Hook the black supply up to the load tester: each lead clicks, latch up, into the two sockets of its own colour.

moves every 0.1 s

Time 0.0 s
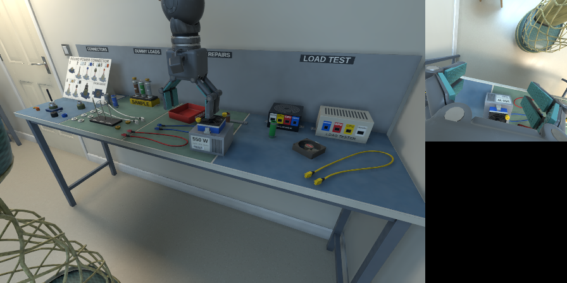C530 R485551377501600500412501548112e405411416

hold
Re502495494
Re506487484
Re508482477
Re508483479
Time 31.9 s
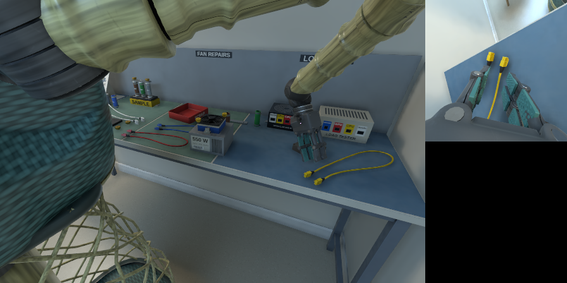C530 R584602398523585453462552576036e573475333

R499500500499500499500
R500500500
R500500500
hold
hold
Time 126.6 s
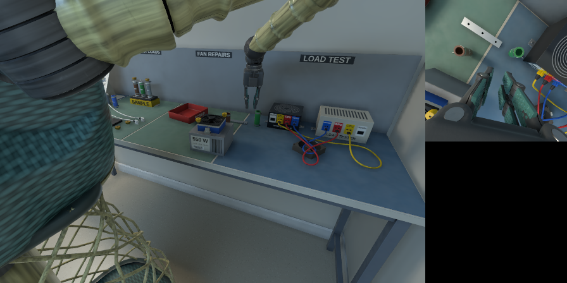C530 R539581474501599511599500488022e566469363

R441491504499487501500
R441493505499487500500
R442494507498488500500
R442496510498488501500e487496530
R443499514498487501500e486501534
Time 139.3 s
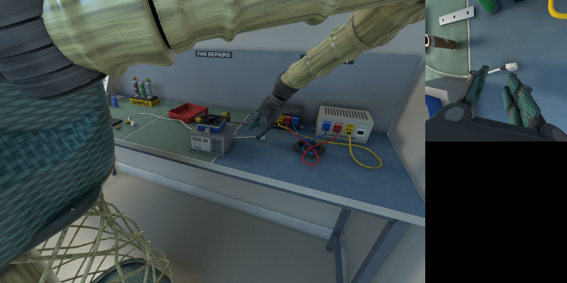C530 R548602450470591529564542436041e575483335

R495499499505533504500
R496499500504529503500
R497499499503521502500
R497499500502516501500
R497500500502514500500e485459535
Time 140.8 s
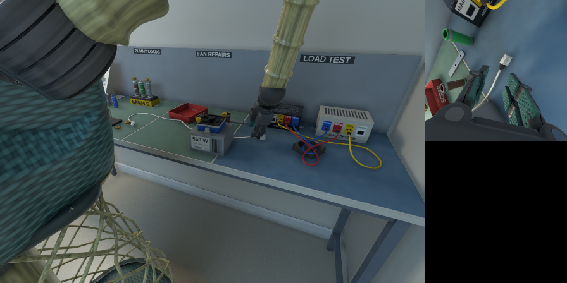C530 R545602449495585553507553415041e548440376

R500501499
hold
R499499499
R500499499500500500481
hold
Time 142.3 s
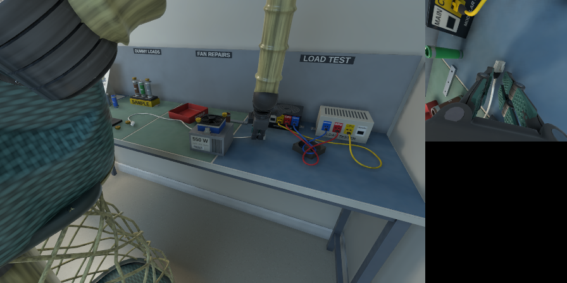C530 R548609452507586550487550415022e537442395

R501508501
R500506501500501500500
R499505501
R499505502498500500500
R500504502497500501500
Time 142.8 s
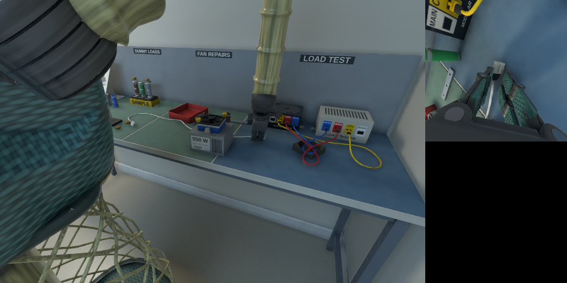C530 R548611453509587549486550414022e535443399

R500505503496500502500
R500505503
R500505502498500501500
R500505500497500501500
R499505499493500502500e497501505
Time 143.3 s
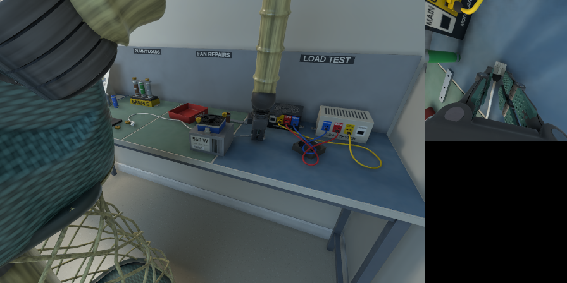C530 R548612455508589545486546412023e534444400

R499505499491500503500e496500505
R499506498490500503500e499502502
R499506499488500503497e504503497
R500506498483500504496e509507495
R500508497478500505508e511512496
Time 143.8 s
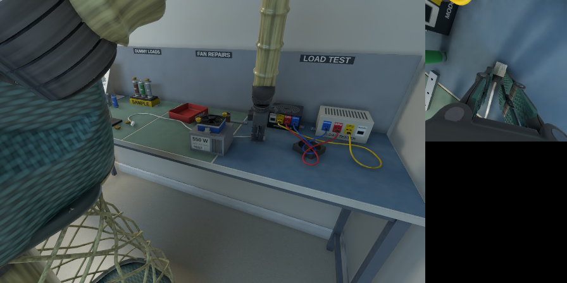C530 R548613455504597522484523404022e534444400

R499508496476500505500e509517502
R499507497481500504500e508518504
R499506498491501503500e505511503
Re502506502
hold
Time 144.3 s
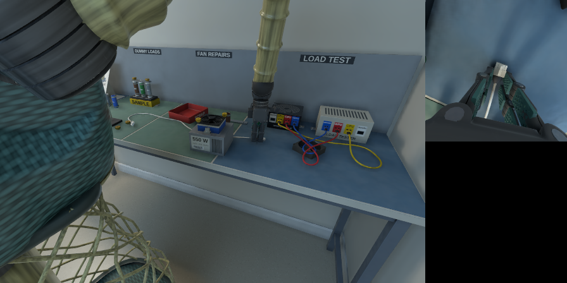C530 R548614455500600500483500401022e536449402

hold
R499504499
hold
hold
R499504499499500501490
hold
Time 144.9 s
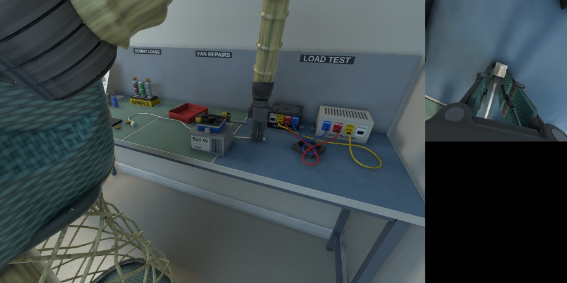C530 R548614455500600500483500401022e536449402

hold
R499504498
R500499498e505500494
R500488497e508494485
R504476493500500500500e508484476
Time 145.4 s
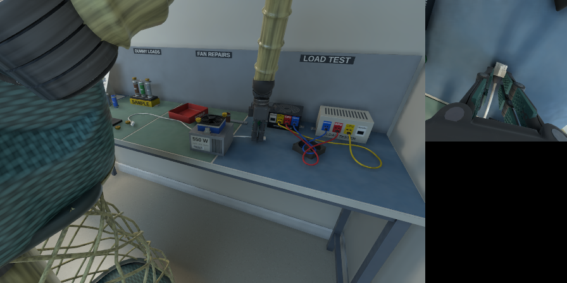C530 R549611454499600499483499401021e537448399

R509468483501502500500e507477469
R516468472500503500500e508475464
R525471463500504500500
R531475457500504500500
R534479456499503500500
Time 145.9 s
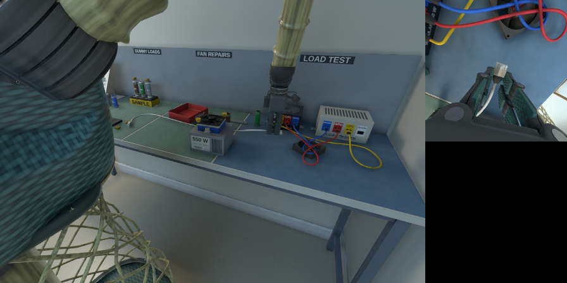C530 R562595436500600501477501403021e544436378

R536481457499502500500
R538482459
R540485461500498500500e513498453
R544487463500495500500
R547490466499491500500
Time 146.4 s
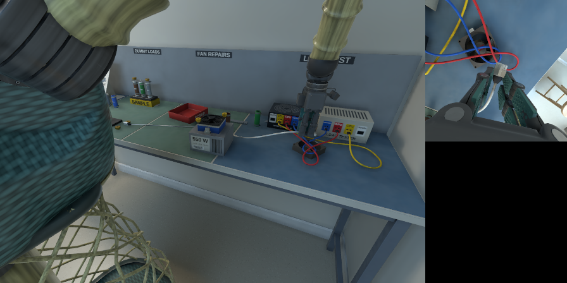C530 R585587415499600500481500402021e553433351

R550493470499487500500
R552495474500482499500
R554498478500478499500e517526464
R556500483500475499500e517531473
R557503490500471500500e518536481
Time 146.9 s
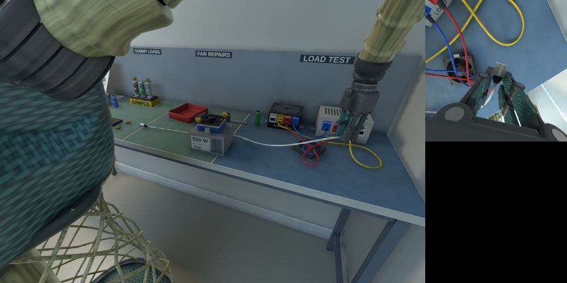C530 R615585404499600500520500402021e564447329

R554505499500469499500
R549508508501467499500
R542510519501467499500
R537513528500466499500
R531516533500468499500
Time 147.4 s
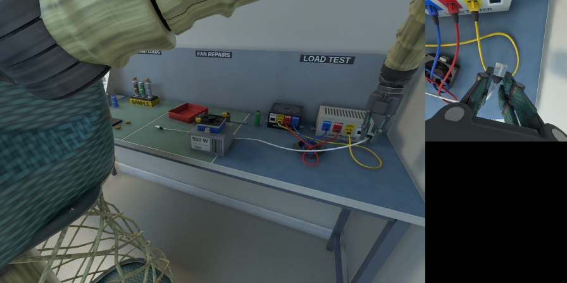C530 R639591413499600499573500432021e572469334

R525520534501473499500
R518520529501480499500
R511518524501486499500
R506515520501491499500
R503512516501495499500
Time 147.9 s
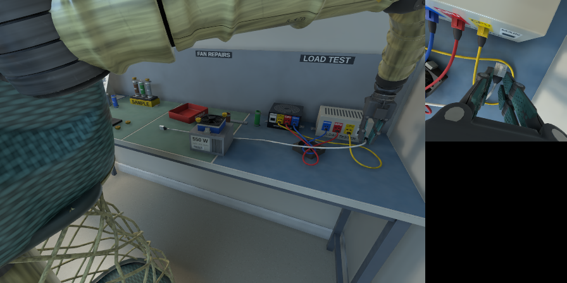C530 R647601425499600500590501456021e573485349

R501508510500497499500
hold
hold
hold
hold
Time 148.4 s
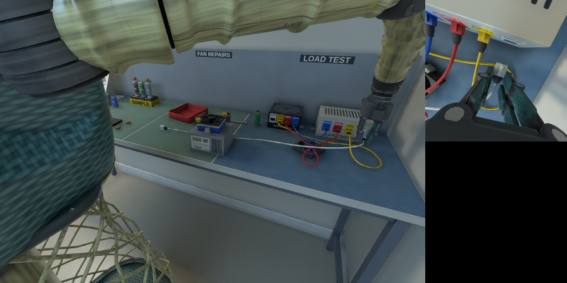C530 R647602427500600500591500458021e573488351

R500499500
hold
R500499500
hold
hold
R504501509
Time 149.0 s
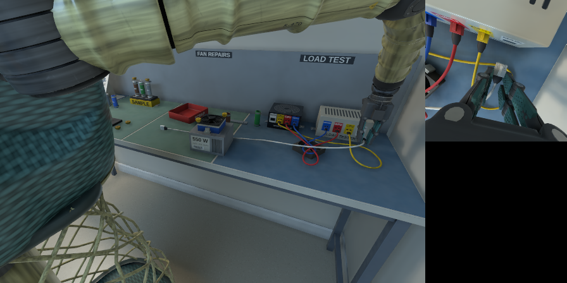C530 R647602427500600500591500458021e573488351

R508503517
R509504519
R507502516
R505500511
R503498508
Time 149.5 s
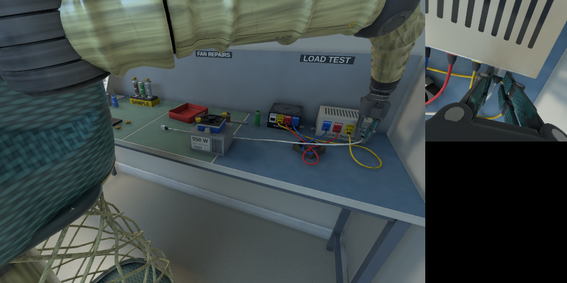C530 R651604435499600499591500458021e571495361

R503499506
R503499506
R502499506
hold
R501499504
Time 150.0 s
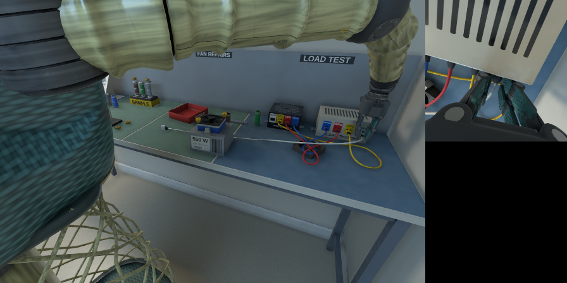C530 R652604437499600499591500458021e571497364

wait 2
R502499507
R503499509
R504499511
R504499509
R504499509
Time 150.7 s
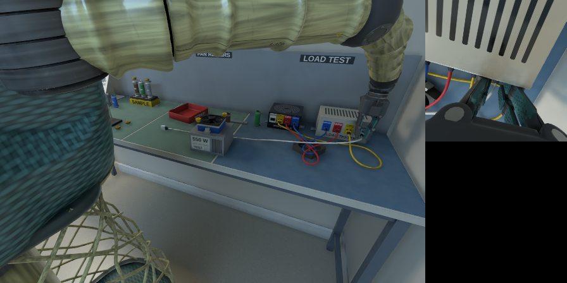C530 R653603438499600498591500458021e570500367

R503499508
R501499505
R499500501
Re500492495
R499499501
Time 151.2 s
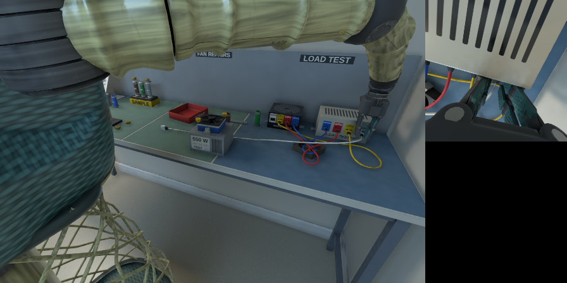C530 R653604438499600499591500458021e570498366

R499499501501500499500
hold
hold
R499499501501500500510
R499499501501500500505
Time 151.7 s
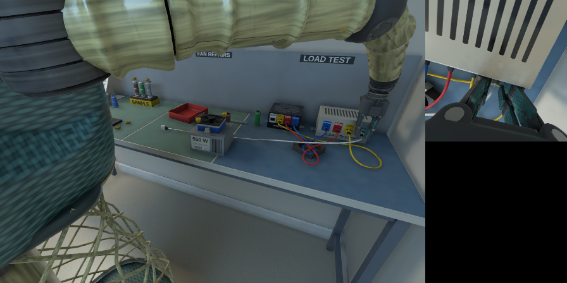C530 R653604438499600499591500458023e570497365

hold
hold
R499498500
R498489499
R495478498500499500500
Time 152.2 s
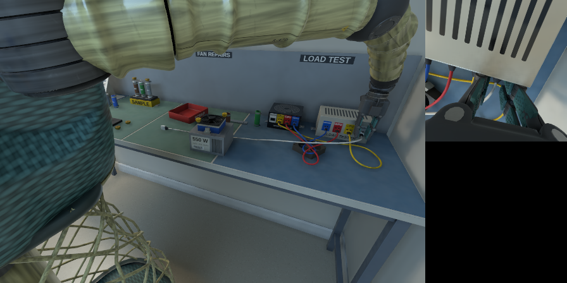C530 R652602438499600500591500457026e571496364

R484469502500496501500
R471466507501492502500
R461466512501490503500
R453468514501488504500e497464485
R447476516501487505500e496469489
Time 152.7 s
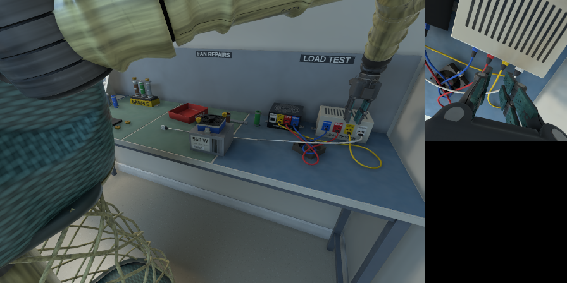C530 R636585442496600501596504471026e570477355

R445484517501487505500
R443490518501487506500
R442494518501487506500
R442497518500488505500
R441497519500488505500
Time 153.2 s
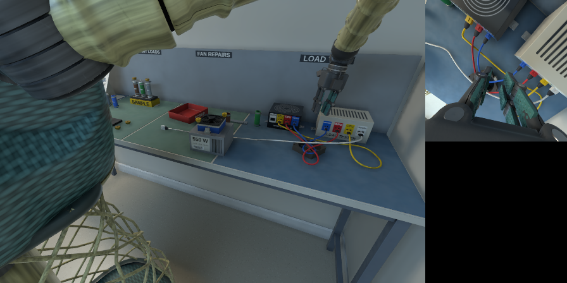C530 R606580449487599501599513495026e569468351

R441497519500487505500e495490508
R441497518500487505500e495491511
R441498517500488505500e495492513
R442497518499488505500e495495515
R442497518499487505500e495497517
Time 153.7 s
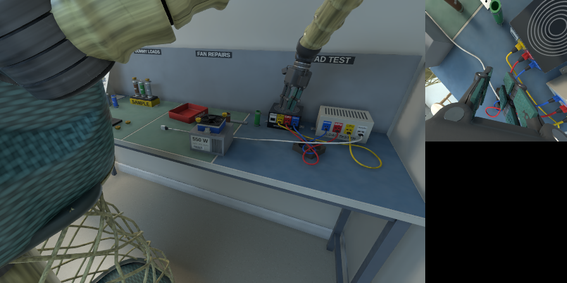C530 R574579458480598496596520517026e566463357

R442498518499487505500e494497519
R443497518499488505500e493497521
R443497518499488505500
R442497518499488505500
R444498517498488504500
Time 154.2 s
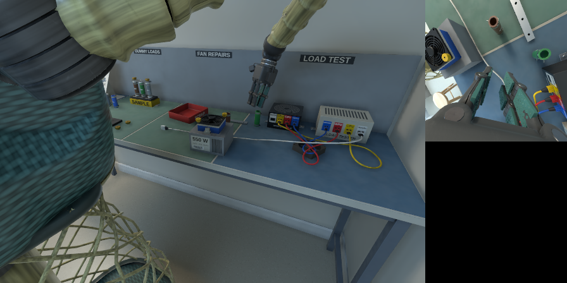C530 R543577466474596488588528539026e561461369

R443498517498488504500
R442498517498488505500e487500532
R443499517498488504500
R443500517498488504500
R443502515498488504500
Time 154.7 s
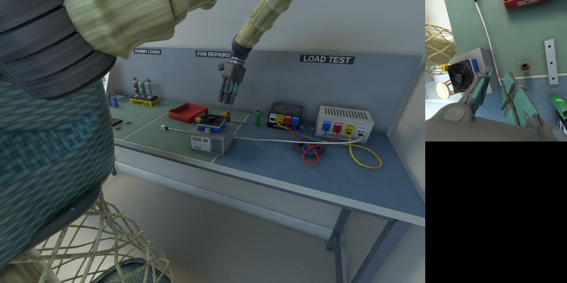C530 R511577474471593478574536556026e553461386

R443503514497488504500
R442504514497488504500
R442505514497488503500e476508539
R443507514497488503500e474509539
R445510514497488503500e473513539
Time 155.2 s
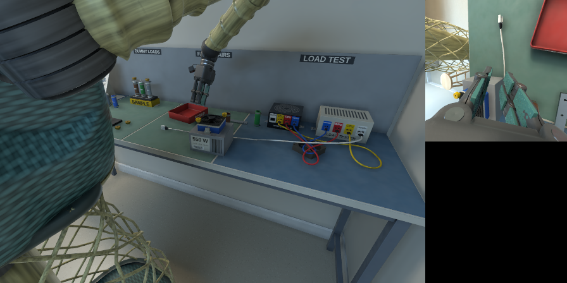C530 R480579481473590466558544569026e540466407

R446517513497487504500e472520540
R449523512497487503500
R454529510497488503500
R462531508497489502500
R473528506498491501500
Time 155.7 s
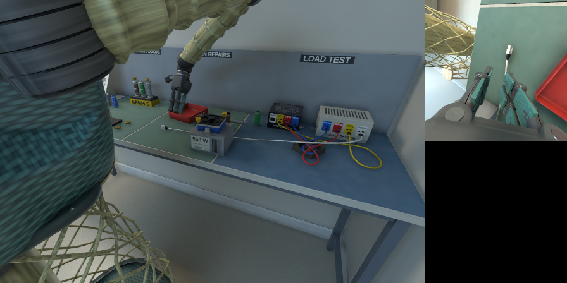C530 R453592486478586454538551577026e524480427

R481523504499494501500
R487518503499496501500
R490513502499497501500
R494507501500498500500
R499502500
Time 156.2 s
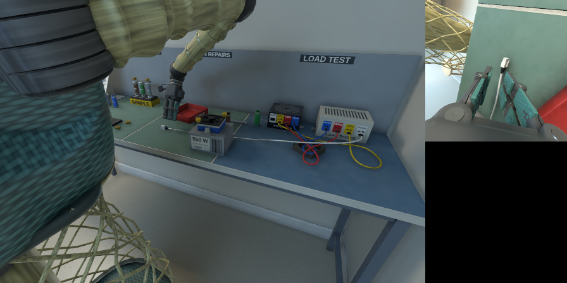C530 R446601487481585450531553579026e517488433

hold
hold
hold
hold
hold
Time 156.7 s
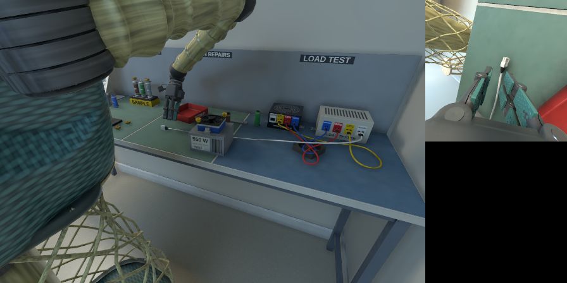C530 R446601487481585451531553579026e517488433

R500500499
hold
hold
hold
R498506500500500500495
R497513501
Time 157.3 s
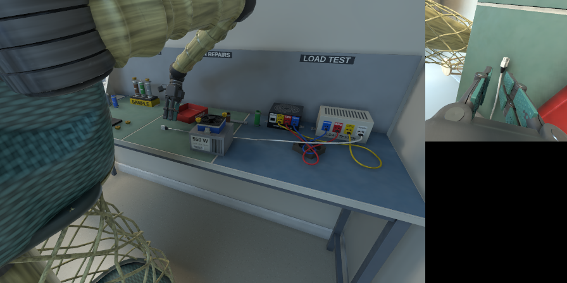C530 R446602487481585451531553579025e517488433

R496518502500501500500e495511505
R495518502e494509505
R496514501
R498511500
R499509500
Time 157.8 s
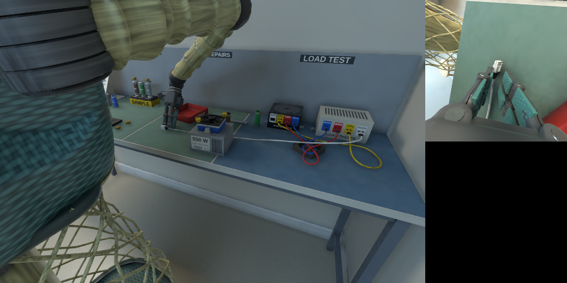C530 R444610487480585451532553579021e514494435

R499507500
R499505498
R498504496501501499500
R498504495502500499500
R497504494503500498500
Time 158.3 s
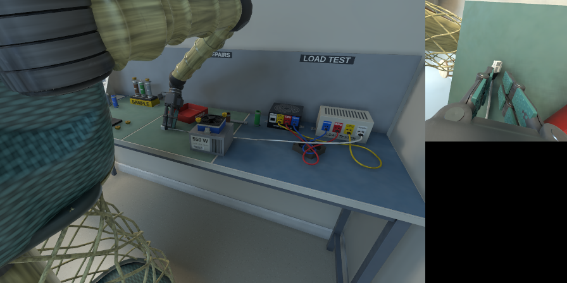C530 R444611487480585452531552579022e515494435

R497504493503500498500
R497504494503500498500
R498505495503500498500
R498505496
R499505497502500498500
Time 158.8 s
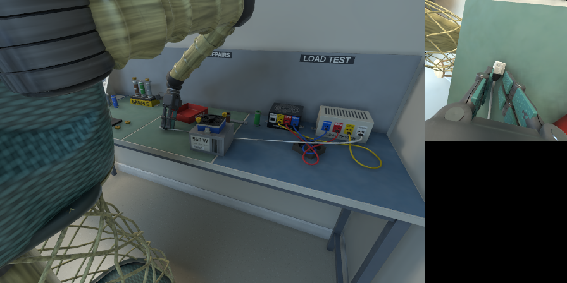C530 R443611484481587455532549581022e516491434

R499505499
R500505500504501497500
R500505500508501495500
R501505502509501495500
R501505501509500495500
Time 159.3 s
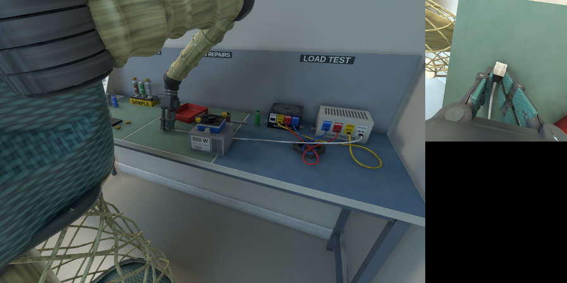C530 R442613482485592463534540585023e516487433

R501506502514500493500e490472501
R502508503519501491500e481462504
R502509505522501489497
R503508506521500490500
R503507506513500494500
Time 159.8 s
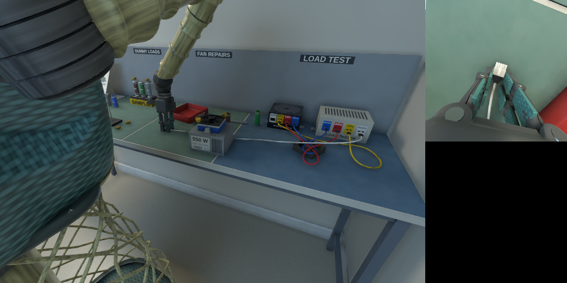C530 R442614482498600496537505593023e505466435

R503506504
hold
hold
hold
hold
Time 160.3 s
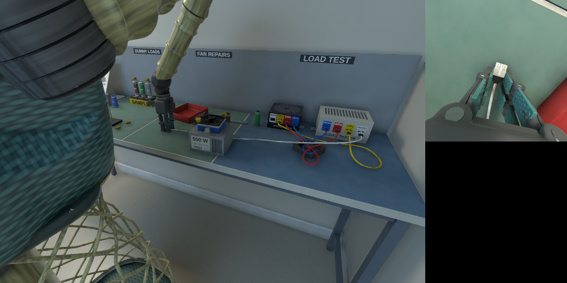C530 R442614483499600500537501593022e502464435

R502505502500501499490
R502505502500501499490
R502505502500500499490
hold
R502499502
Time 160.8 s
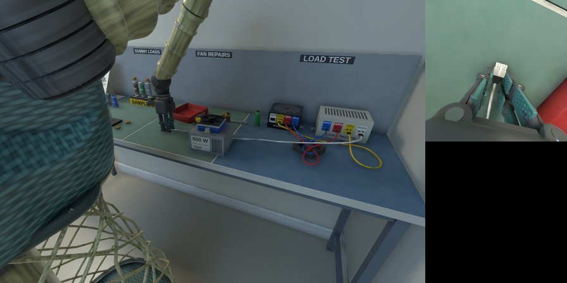C530 R442614483499600500537501593021e502463435

R502489502
R504474501500501500500
R510461500
R518454500500501500500e519472475
R525452500e522471471
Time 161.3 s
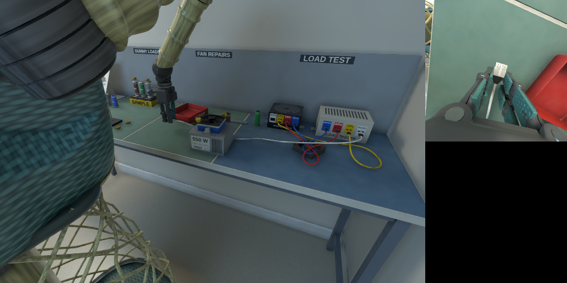C530 R447599484500600500538500592021e508453428

R529450500499502500500e525472467
R531451498499503500500e525474465
R533452494500504500500e524475463
R534453492500505500500e523475461
R534454491499506500500e521477460
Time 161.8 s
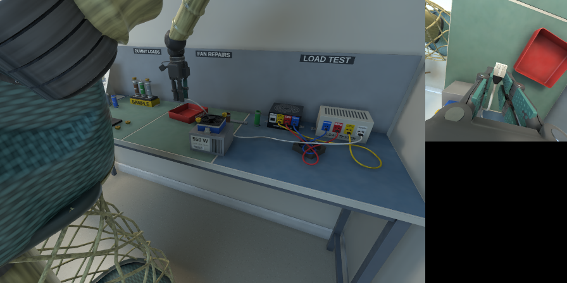C530 R464572482500600500544500590021e522438408

R535455491499506500500e519479460
R536456489499506500500e518480459
R537457487500507500500
R538459484500509500500
R539461482499510499500
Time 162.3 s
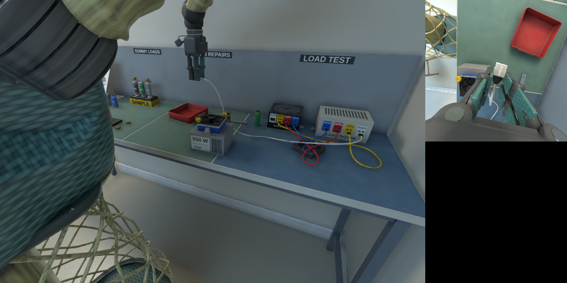C530 R485548476499600501555500583021e533428385

R540465479499511499500
R541469476499513499500e511486455
R543473472499515500500e510487453
R544477468499517500500e509489452
R543482465500519500500e508491452
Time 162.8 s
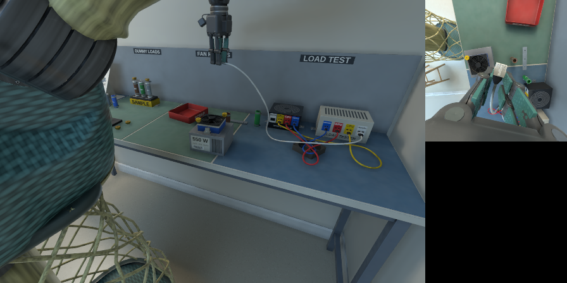C530 R508532463499600500575501566021e541421360

R542488463499520499500
R542494461499522499500
R540502459499524499500
R538509457499525499500
R535517457499526499500e502500463
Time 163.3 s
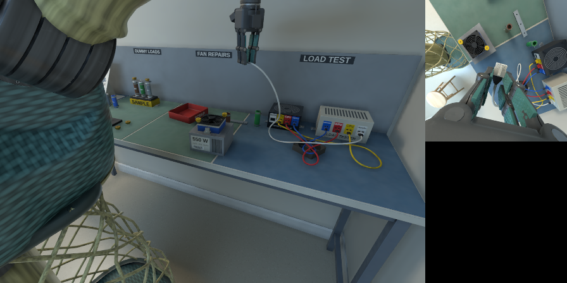C530 R531530442499600500596501529021e545420335

R531524458499527499500e501501470
R528530461499527499500e502502476
R526538468500526500500e503504488
R525545477500525500500e505506502
R520550491499522499500e509510520
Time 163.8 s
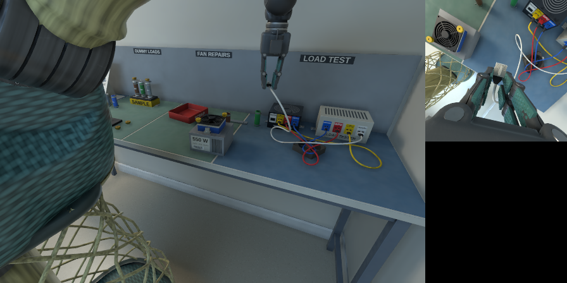C530 R548548424499600500598501481021e548422325

R515552508499517499500e511514538
R511552522500512499500e511518550
R509549531500508499500e510522553
R510545537501506499500e509526554
R512540541501504499500e508529551
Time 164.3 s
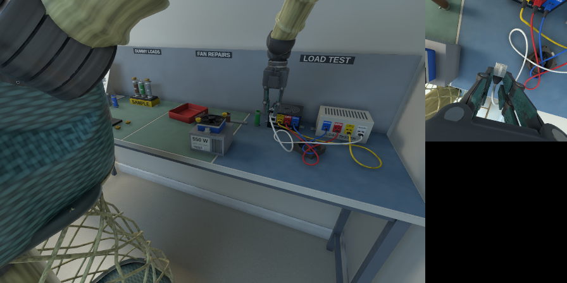C530 R554576435500600499591500459021e553433350

R513536545501502500500e508532548
R514534547
R514532545
R513529539
R510524530
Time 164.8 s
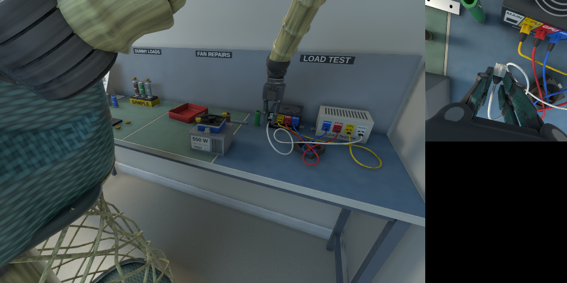C530 R561594458499600499590500457021e556452372

R507519522
R506515516
R504511512
R502508508
R501503503
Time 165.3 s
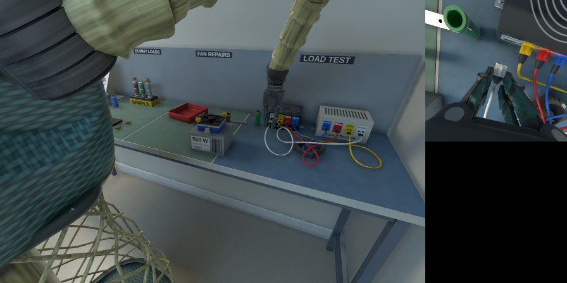C530 R564602466499600500591500457021e556461380

hold
hold
hold
R504502509
R508503517
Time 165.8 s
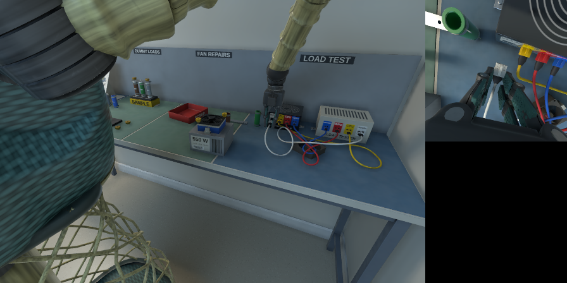C530 R565602468500600500591500458021e556462381

R509504519
R508503515
R506500511
R504499508e496501509
R503500507e497501507
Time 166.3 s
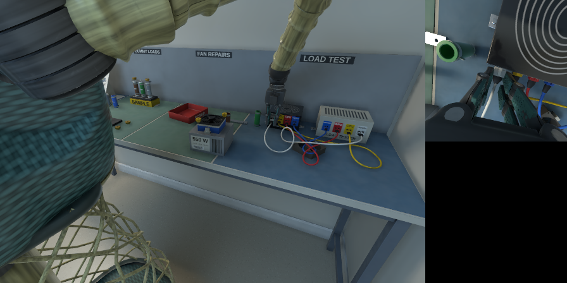C530 R569604475499600500591501458021e555467385

R502500506e499503504
R502500504e500503502
R501500504e499500501
Re500501501
hold
